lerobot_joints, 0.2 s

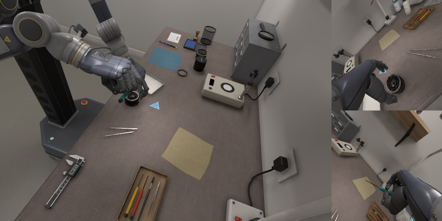R joints 77 72 -73 116 52 -55 19, 535 -284 243, 46 -4 -89, 86 27 44, 0, tips 18 35 107, 19 54 109, 7 45 64, -10 43 57, -22 42 52. L joints -21 37 -34 90 -5 -94 42, 464 -103 69, 0 1 -100, -98 19 0, 81, tips 15 0 125, 24 -96 126, 6 -96 126, -10 -40 66, -21 -39 59. Torso joints 541. Camera 685 -605 596, -8 65 -75, 94 30 16
{"right_j1.pos": 77.0, "right_j2.pos": 72.4, "right_j3.pos": -73.3, "right_j4.pos": 115.6, "right_j5.pos": 52.1, "right_j6.pos": -54.5, "right_j7.pos": 19.1, "right_grip.pos": 0, "right_thumb_x.pos": 18.2, "right_thumb_y.pos": 35.4, "right_thumb_z.pos": 106.9, "right_index_x.pos": 19.4, "right_index_y.pos": 53.6, "right_index_z.pos": 108.6, "right_middle_x.pos": 6.6, "right_middle_y.pos": 44.6, "right_middle_z.pos": 63.9, "right_ring_x.pos": -9.7, "right_ring_y.pos": 43.0, "right_ring_z.pos": 57.2, "right_little_x.pos": -22.1, "right_little_y.pos": 41.9, "right_little_z.pos": 51.8, "left_j1.pos": -21.3, "left_j2.pos": 37.4, "left_j3.pos": -34.3, "left_j4.pos": 89.6, "left_j5.pos": -4.7, "left_j6.pos": -94.0, "left_j7.pos": 42.3, "left_grip.pos": 84, "left_thumb_x.pos": 14.8, "left_thumb_y.pos": 0.3, "left_thumb_z.pos": 124.9, "left_index_x.pos": 23.7, "left_index_y.pos": -95.9, "left_index_z.pos": 125.8, "left_middle_x.pos": 6.2, "left_middle_y.pos": -95.6, "left_middle_z.pos": 125.5, "left_ring_x.pos": -9.7, "left_ring_y.pos": -40.2, "left_ring_z.pos": 65.6, "left_little_x.pos": -21.5, "left_little_y.pos": -38.9, "left_little_z.pos": 59.5, "t1.pos": 540.5}

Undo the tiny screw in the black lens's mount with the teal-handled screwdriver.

{"right_j1.pos": 77.0, "right_j2.pos": 72.4, "right_j3.pos": -73.3, "right_j4.pos": 115.6, "right_j5.pos": 52.1, "right_j6.pos": -54.5, "right_j7.pos": 19.1, "right_grip.pos": 0, "right_thumb_x.pos": 18.4, "right_thumb_y.pos": 40.2, "right_thumb_z.pos": 104.9, "right_index_x.pos": 19.8, "right_index_y.pos": 49.6, "right_index_z.pos": 106.3, "right_middle_x.pos": 6.5, "right_middle_y.pos": 44.7, "right_middle_z.pos": 63.6, "right_ring_x.pos": -9.8, "right_ring_y.pos": 43.0, "right_ring_z.pos": 57.2, "right_little_x.pos": -21.8, "right_little_y.pos": 41.9, "right_little_z.pos": 51.9, "left_j1.pos": -22.1, "left_j2.pos": 35.2, "left_j3.pos": -34.9, "left_j4.pos": 87.9, "left_j5.pos": -8.0, "left_j6.pos": -92.2, "left_j7.pos": 46.6, "left_grip.pos": 74, "left_thumb_x.pos": 14.8, "left_thumb_y.pos": -8.7, "left_thumb_z.pos": 125.9, "left_index_x.pos": 23.7, "left_index_y.pos": -90.9, "left_index_z.pos": 126.8, "left_middle_x.pos": 6.2, "left_middle_y.pos": -90.6, "left_middle_z.pos": 125.5, "left_ring_x.pos": -9.7, "left_ring_y.pos": -40.2, "left_ring_z.pos": 63.6, "left_little_x.pos": -21.5, "left_little_y.pos": -38.9, "left_little_z.pos": 57.5, "t1.pos": 540.6}
